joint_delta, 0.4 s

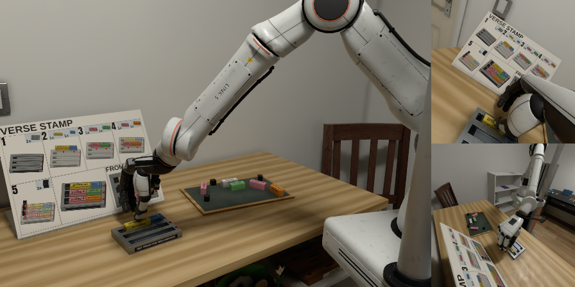R joints -60 37 102 94 -26 -50, 473 574 58, 11 14 -98, 92 37 15, 23, tips 21 45 176, 34 89 178, 9 88 178, -14 58 94, -30 55 84. Torso joints 555. Camera -533 620 548, 92 -24 -29, -25 -97 2

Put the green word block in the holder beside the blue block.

R500471502566499429501t499500500i500500500m500499500l500500500
